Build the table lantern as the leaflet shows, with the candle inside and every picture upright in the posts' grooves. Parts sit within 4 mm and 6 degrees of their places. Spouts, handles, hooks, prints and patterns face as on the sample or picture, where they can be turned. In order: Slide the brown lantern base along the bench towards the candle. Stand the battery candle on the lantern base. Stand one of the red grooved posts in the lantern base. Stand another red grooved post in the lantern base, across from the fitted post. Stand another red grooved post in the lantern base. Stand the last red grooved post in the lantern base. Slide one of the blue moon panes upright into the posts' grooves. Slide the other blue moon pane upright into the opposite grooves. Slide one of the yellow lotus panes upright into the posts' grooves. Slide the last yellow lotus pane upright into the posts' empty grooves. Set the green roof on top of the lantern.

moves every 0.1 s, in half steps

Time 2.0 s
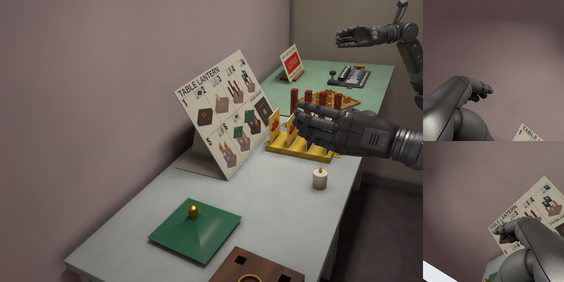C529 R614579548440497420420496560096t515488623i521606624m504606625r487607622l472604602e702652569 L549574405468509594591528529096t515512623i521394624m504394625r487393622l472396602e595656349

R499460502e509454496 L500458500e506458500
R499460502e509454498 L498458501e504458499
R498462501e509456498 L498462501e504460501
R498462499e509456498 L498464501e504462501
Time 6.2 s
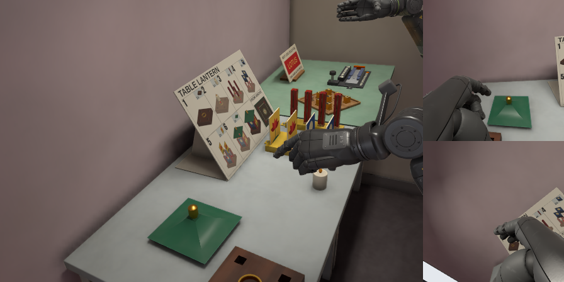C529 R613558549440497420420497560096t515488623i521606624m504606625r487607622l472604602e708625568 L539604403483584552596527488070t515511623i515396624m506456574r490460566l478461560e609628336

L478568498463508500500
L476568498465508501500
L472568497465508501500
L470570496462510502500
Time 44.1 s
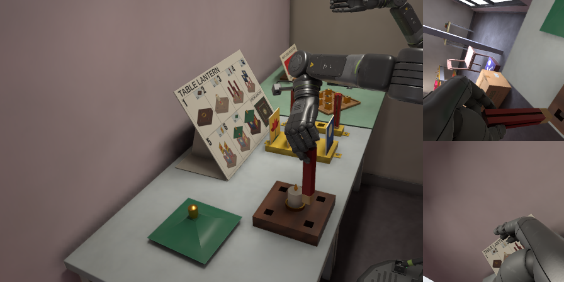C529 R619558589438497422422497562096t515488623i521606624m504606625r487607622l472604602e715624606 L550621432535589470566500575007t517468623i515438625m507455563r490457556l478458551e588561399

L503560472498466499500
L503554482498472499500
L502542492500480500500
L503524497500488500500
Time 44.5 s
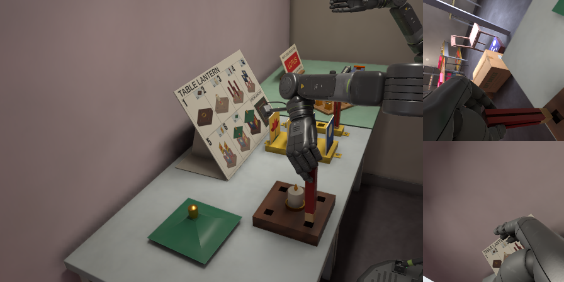C529 R619558589438497422422497562096t515488623i521606624m504606625r487607622l472604602e715624606 L550631430540589476551500586007t517468623i515438625m507455563r490457556l478458551e586567399

L502510499
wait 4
L502498501
hold
hold
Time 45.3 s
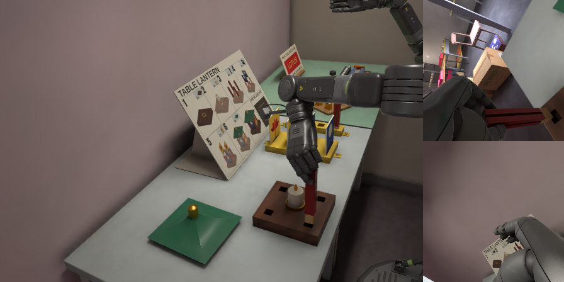C529 R619558589438497422422497562096t515488623i521606624m504606625r487607622l472604602e715624606 L550632430540588476550500587007t517468623i515438625m507455563r490457556l478458551e585567400

hold
L502506501504502501500t504461480
L503512503508504502500
L504516501508504502500
L502516499e501502496
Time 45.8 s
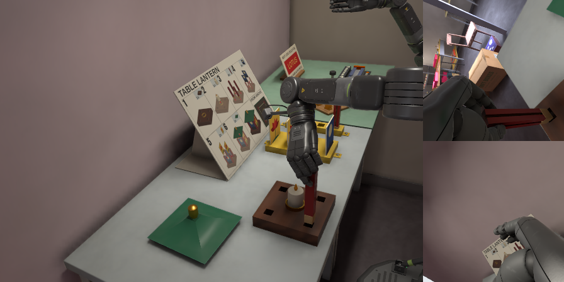C529 R619558589438497422422497562096t515488623i521606624m504606625r487607622l472604602e715624606 L551635430539590479552498586007t516468623i515438625m507455563r490457556l478458551e586568398

L502518499e499500502
L502516501
hold
hold
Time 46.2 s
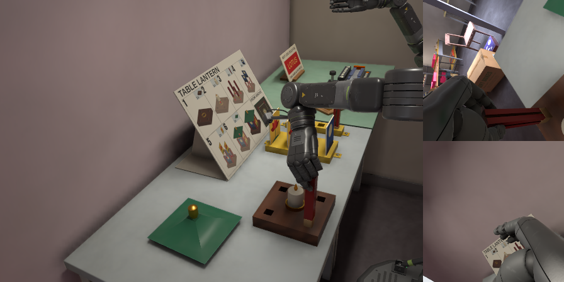C529 R619558589438497422422497562096t515488623i521606624m504606625r487607622l472604602e715625606 L551638430539590479552497585007t516468623i515438625m507455563r490457556l478458551e586569399

hold
L499512496
L500524494502498499500
L500530494
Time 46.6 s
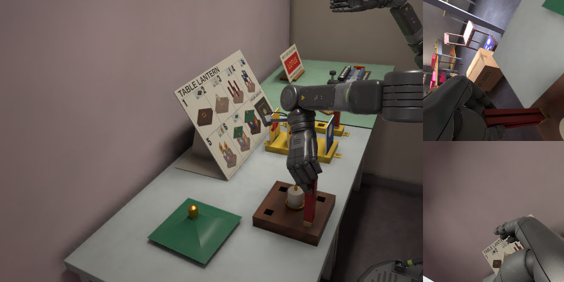C529 R619558590438497422422497562096t515488623i521606624m504606625r487607622l472604602e715624606 L551640430539590480551497586007t515468623i515437625m507455563r490457556l478458551e585570399

L500532494
L499534496501498498500
L501534496
L501532496
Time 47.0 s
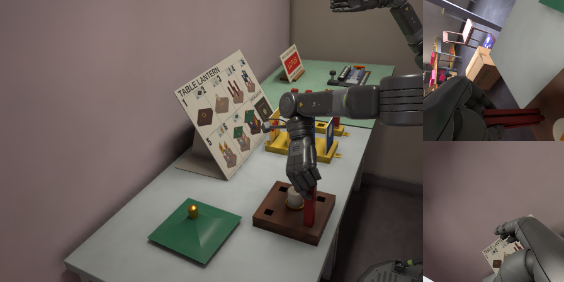C529 R620558590438497422422497562096t515488623i521606624m504606625r487607622l472604602e715624606 L550644430540590480550496586007t514468623i515437625m507455563r490457556l478458551e584572400

L502538494t506460479
L502538494
hold
hold
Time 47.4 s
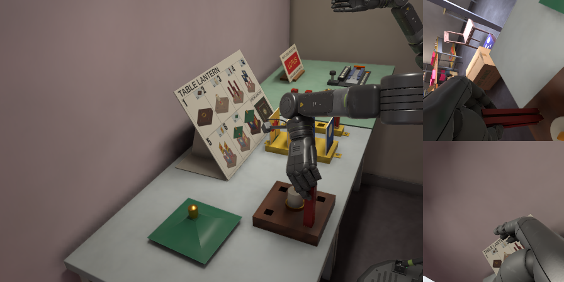C529 R621558590438497422422497562096t515488623i521606624m504606625r487607622l472604602e715624606 L550645430539590480550497586006t513467623i515436624m507455563r490457556l478458551e584572400

hold
L502518494
L503504497502502499500
L502502499502502501500
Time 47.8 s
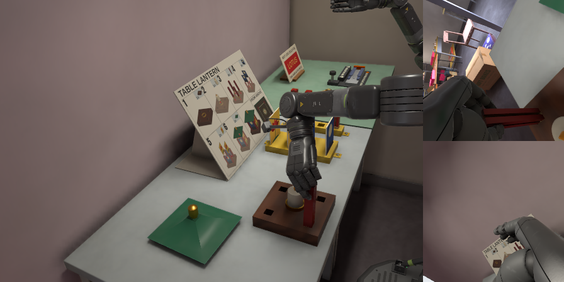C529 R619558589438497422422497562096t515488623i521606624m504606625r487607622l472604602e715624606 L550644430539590480551497586006t514467623i515436625m507455563r490457556l478458551e584572400

hold
hold
hold
L502498499t504470487i506533485
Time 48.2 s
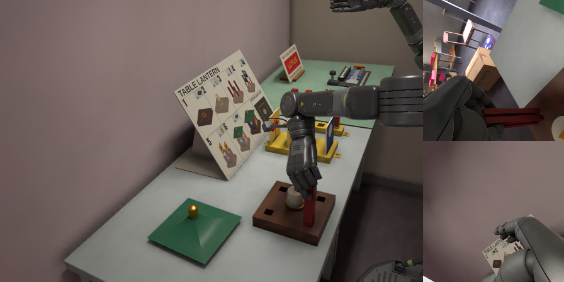C529 R619558590438497422422497562096t515488623i521606624m504606625r487607622l472604602e715625606 L550644430539590480551497586006t515467623i515436625m507455563r490457556l478458551e584572399

L501494498t501489497i502512497
L501490498t499500500i500499500e501490502
L501488498t499500500i499498500
L502484501500500500500t499500499i499498500
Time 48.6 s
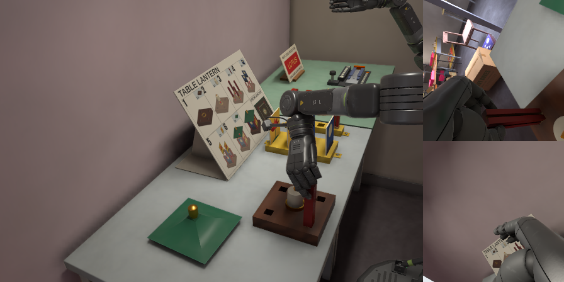C529 R619558589438498422422497562096t515488623i521606624m504606625r487607622l472604602e715624606 L550643430539590481551496586010t515470624i515434625m507455563r490457556l478458551e585571399

L502480501t500501499i500498500
L502470499t499506500i500495500m500500502r500501501l500501501
L502462499t500510501i500491500m500501506r500501502
L502464501500506500500i500493500r500502506l501502505
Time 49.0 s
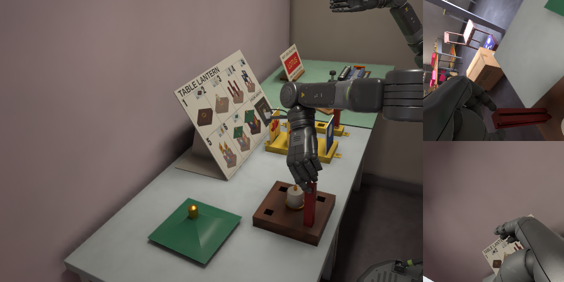C529 R619558589438497422422497562096t515488623i521606624m504606625r487607622l472604602e715624606 L550636430539590480551497586020t514477624i515427625m507456567r490458557l478459552e586569398

L499472504500514500500i500498500m499500506r500501504l501501504
L495476511499524502500m499500506r500501507l501502504
L490476522499534502500l501501503
L485480533498538501500m500500502r500501504
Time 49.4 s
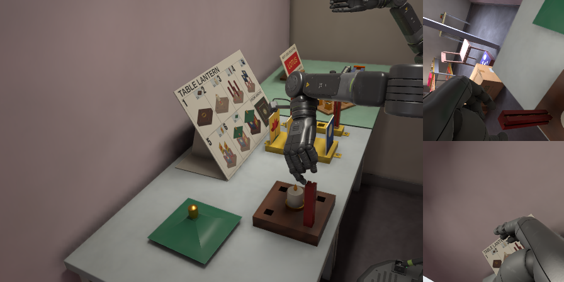C529 R619558589438497422422497562096t515488623i521606624m504606625r487607622l472604602e715624606 L548632433534590473567497574023t515480624i515426625m506456573r490460564l479461557e587567398

L480486544498538501500m500500502r500500502
L473494555499538502500m500500501l500500502e490484539
L466500563499540502500e488486544
L462506571499540502500e484492552
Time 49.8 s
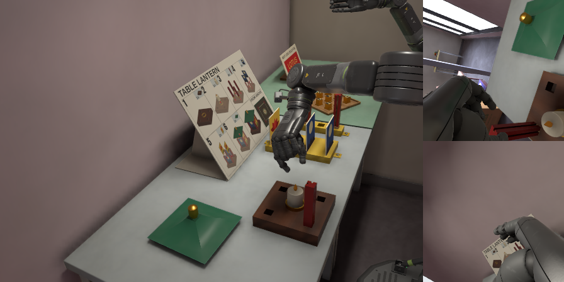C529 R619558589438497422422497562096t515488623i521606624m504606625r487607622l472604602e715625606 L541631445524590463585499552023t515480624i515426625m506457574r490460566l479462559e584564406

L459512576500540500500e483498555
L455516581501538502500
L454520587501538502500e479520561
L453520591501540502500e478534560
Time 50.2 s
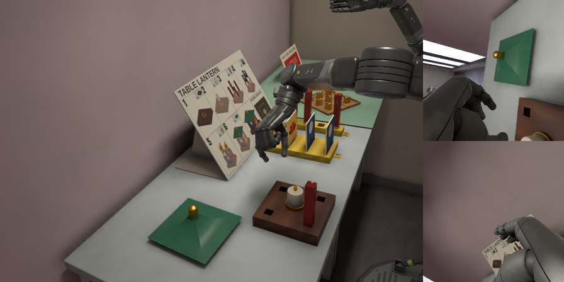C529 R619558590438497422422497562096t515488623i521606624m504606625r487607622l472604602e715624606 L531635463512590458596499527023t515480624i515426625m506457574r490460566l478462559e580565418

L454522593499540502500e483528562
L460520593499540502500
L467516591501538502500
L476514589501540502500
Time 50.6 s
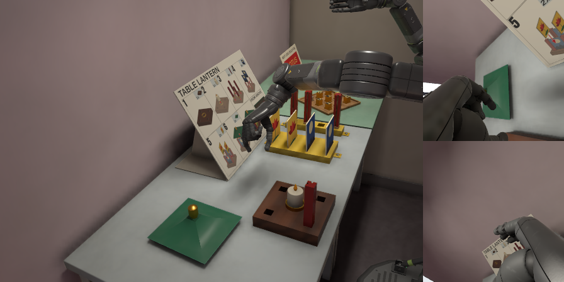C529 R619558590438497422422497562096t515488623i521606624m504606625r487607622l472604602e715624606 L522639482499590456600500498023t515480624i515426625m506457574r490460566l479462559e577570432

L483510585501540502500
L492508583501538502500e500508546
L497506582501538502500e503506544
L505500582501540502500e504502540
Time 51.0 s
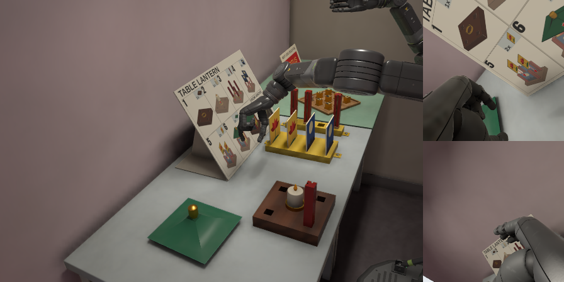C529 R619558590438497422422497562096t515488623i521606624m504606625r487607622l472604602e715624606 L520641501486589457596501470023t515480624i515426625m506457574r490460566l479462559e577572442

L512498580500540500500
L518494579500540500500
L525494577501540502500
L532488575501538502500
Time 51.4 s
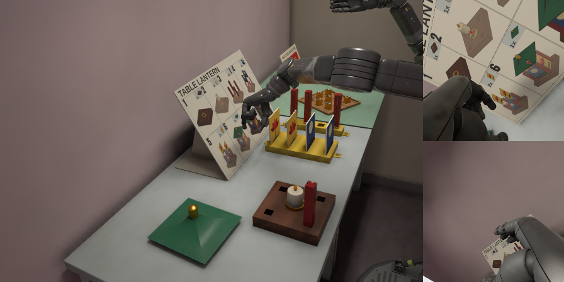C529 R619558590438497422422497562096t515488623i521606624m504606625r487607622l472604602e715624606 L523640518474589463583501444023t515480624i515426625m506457574r490460566l479462559e578573448

L538486574502538501500e507494527
L545484572500540500500
L549480571500540500500
L557476571500540500500
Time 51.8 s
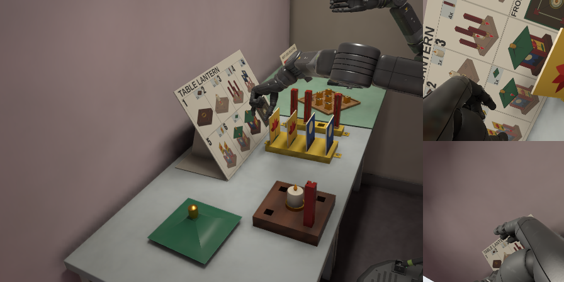C529 R619558590438497422422497562096t515488623i521606624m504606625r487607622l472604602e715624606 L532637535464589471564501423023t515480624i515426625m506457574r490460566l479462559e579572454

L562474569499538502500e510490523
L569472566501538502500e512484524
L574470563502538501500e512484524
L580468563500540500500e514484525
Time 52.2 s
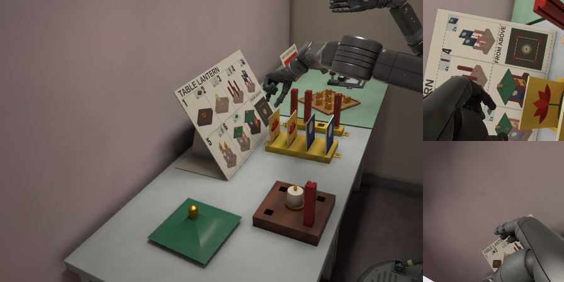C529 R619558590438497422422497562096t515488623i521606624m504606625r487607622l472604602e715624606 L546631550457588483540501408023t515480624i515426625m506457574r490460566l479462559e581569458

L584466564500540500500e516484527
L585468560500538500500
L582470557500538500500
L579476554500540500500
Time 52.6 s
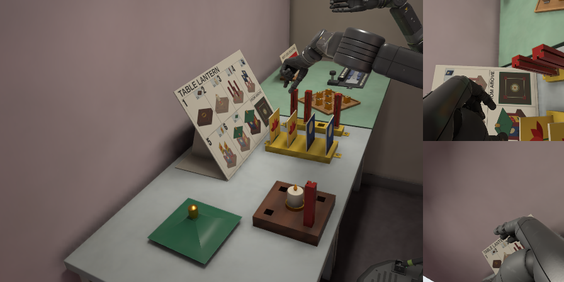C529 R619558590438497422422497562096t515488623i521606624m504606625r487607622l472604602e715624606 L563625564453588495512501401023t515480624i515426625m506457574r490460566l479462559e584567464

L575482551500540500500
L569490545500538500500e512504526
L563498542500538500500e510512525
L557508536501540498500e506520524
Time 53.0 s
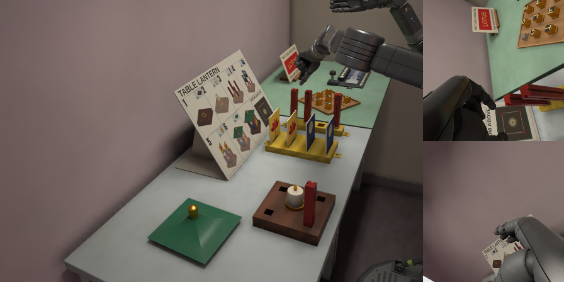C529 R619558590438497422422497562096t515488623i521606624m504606625r487607622l472604602e715624606 L577624575453588508484500401023t515480624i515426625m506457574r490460566l479462559e587568470

L548518530501540498500
L535526522502538501500
L527538516500536500500
L518542509500530500500
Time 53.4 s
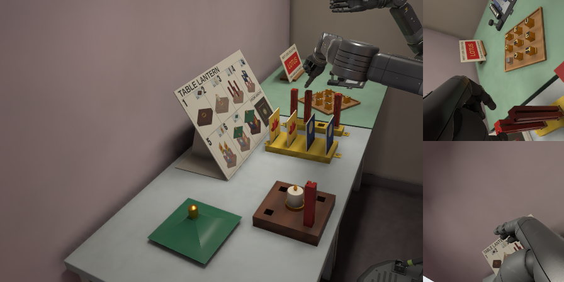C529 R619558590438497422422497562096t515488623i521606624m504606625r487607622l472604602e715624606 L585630581457588520458500409023t515480624i515426625m506457574r490460566l479462559e586575472

L510544503500524500500
L502546499
L499546496
L501542496e502518509
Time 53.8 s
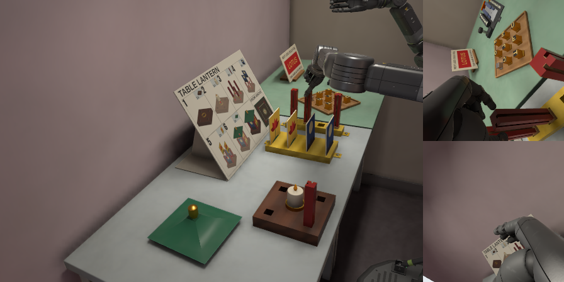C529 R619558590438497422422497562096t515488623i521606624m504606625r487607622l472604602e715624606 L585641581459588523451500413023t515480624i515426625m506457574r490460566l479462559e585583473

L503534497
L501520496
hold
hold
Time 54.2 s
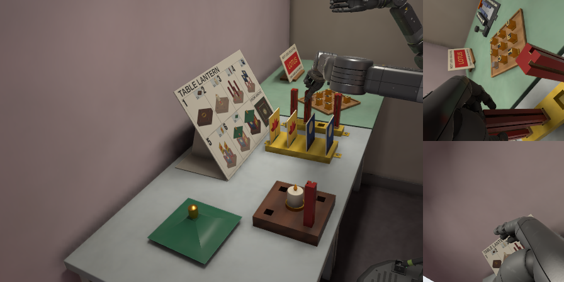C529 R619558590438497422422497562096t515488623i521606624m504606625r487607622l472604602e715624606 L585645581459588523451500413023t515480624i515426625m506457574r490460566l479462559e585585474

hold
L501496498
hold
Lt500495500i500504500
hold
Li500504500
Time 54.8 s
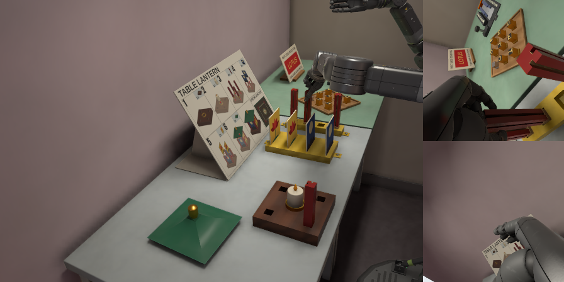C529 R619558590438497422422497562096t515488623i521606624m504606625r487607622l472604602e715624606 L585644581459588523451500413018t515476624i515429625m506457574r490460566l479462559e585585474

Lt500496500i500504500
Li500504500
Lt500496500i500504500
Lt500496500i500505500
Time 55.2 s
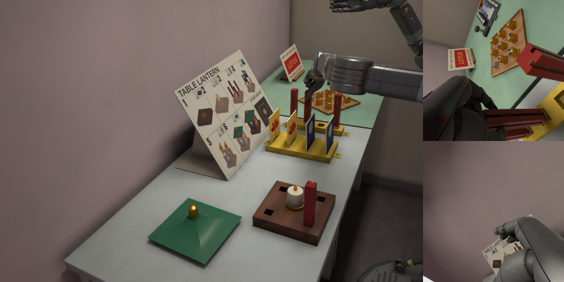C529 R619558590438497422422497562096t515488623i521606624m504606625r487607622l472604602e715624606 L585644581459588523451500413013t515473624i515433625m506457574r490460566l479462559e585585474

Lt500496500i500505500
Lt500496500i500505500
Lt501493498i501508498
Lt503476491i504524490m500500498r500500498l501499498
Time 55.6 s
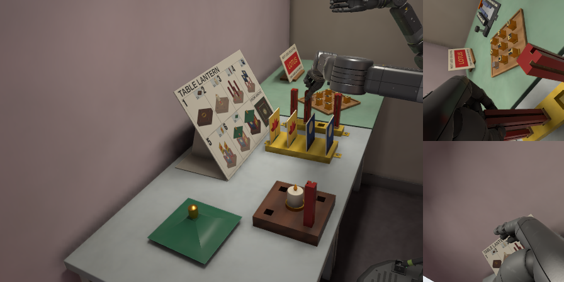C529 R619558590438497422422497562096t515488623i521606624m504606625r487607622l472604602e715624606 L585644581459588523451500413009t515470624i515436626m506457574r490460566l479462559e585585474

Lt505462481i507537480m500500497r500500497
Lt506458478i509539477m500500497l501499497
Lt506458478i509540477m500500497r500500497
Lm500500497r500500497l500500498
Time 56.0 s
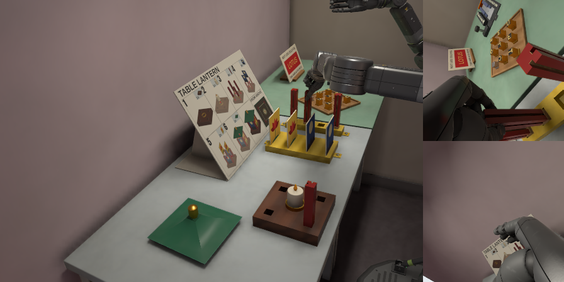C529 R619558590438497422422497562096t515488623i521606624m504606625r487607622l472604602e715624606 L585645581459588523451500413006t515468624i515437625m506456570r490459562l479460556e585585474

Lm500500497l500500498
Li509540476m500500497r500500497l500500498
hold
Lm500500497r500499497l500499498
L502496494
Lm500500497r500499498l500499498
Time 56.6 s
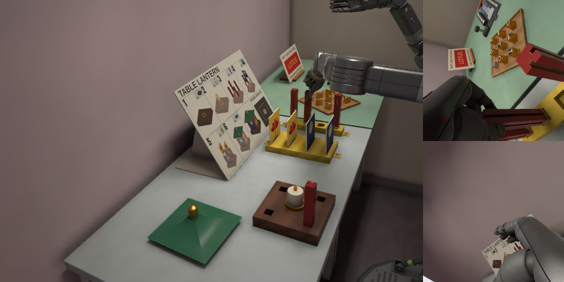C529 R619558590438497422422497562096t515488623i521606624m504606625r487607622l472604602e715624606 L585644581459588523451500413006t515468624i515437625m506456565r490459558l478460553e585585474

hold
Lm500499498r500499498l500499499
hold
L501494498
L501478498
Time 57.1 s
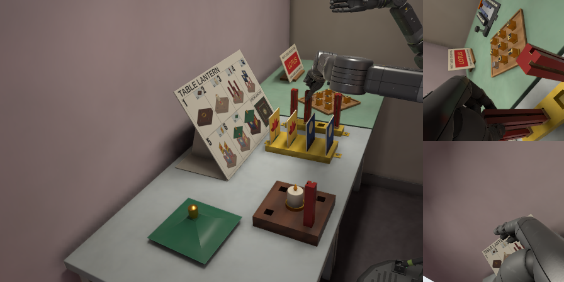C529 R619558590438497422422497562096t515488623i521606624m504606625r487607622l472604602e715624606 L585644581459588523451500413007t515468624i515437625m506455563r490458556l478458551e585585473

L501458496
L501440496
L500428494
L496412482e500456485
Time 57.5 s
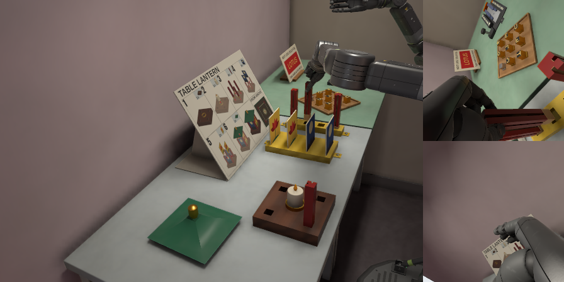C529 R619558590438497422422497562096t515488623i521606624m504606625r487607622l472604602e715624606 L585633581459588523451500413007t515468624i515437625m506455563r490458556l478458551e585580472

L490402468500502500500e496446470
L483408448
L476420429
L470436413
